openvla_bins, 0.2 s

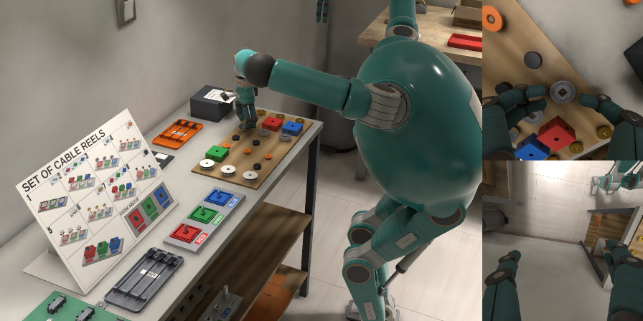R 308 -549 2379, 0 85 53, -25 51 -82, 126, tips 0 -75 146, 12 74 147, -12 74 147. L 11 -120 2147, -1 85 53, -33 -50 80, 43, tips 0 31 130, 12 -30 131, -12 -30 131. Base. Camera 1058, 0 -85 -53

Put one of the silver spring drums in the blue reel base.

128 128 128 128 128 128 255 128 128 128 128 128 128 128 128 128 128 135 132 128 128 128 88 128 128 128 128 128 128 128 128 128 128 128 128
